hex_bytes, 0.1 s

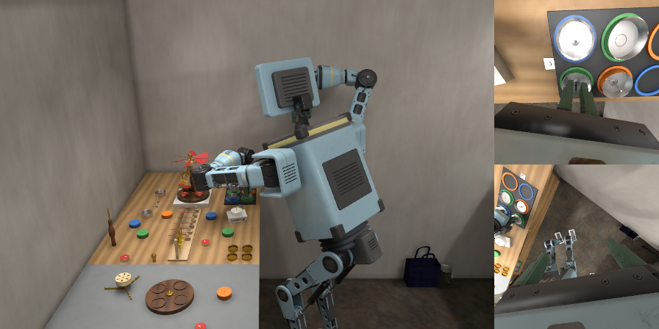R 268 592 2066, 0 100 0, 73 0 69, 110. L -28 932 1898, 0 100 -1, 29 1 96, 14. Base. Camera 1779, -1 38 93, 100 3 0

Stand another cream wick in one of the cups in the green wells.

800800800800800800000800800800800800800D61800800800
